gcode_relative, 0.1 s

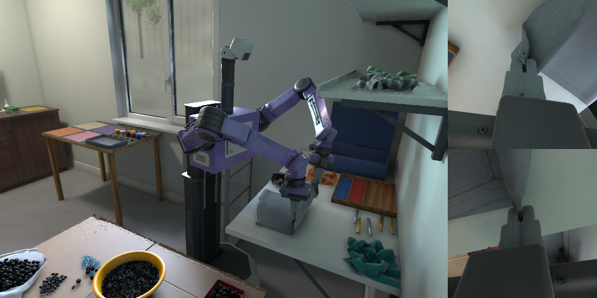R 510 -122 88, 11 3 -99, 97 20 11, 4. L 474 129 129, -1 -13 -99, -75 -65 9, 3. Base. Camera 887 -968 651, -62 71 -33, 75 67 2

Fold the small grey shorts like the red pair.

T1 G91 G1 X-5.6 Y-1.0 Z1.2 A0.2 B-0.8 C0.0 S0.0
T2 G91 G1 X-10.0 Y-2.2 Z1.5 A-0.3 B-0.4 C-3.9 S0.0
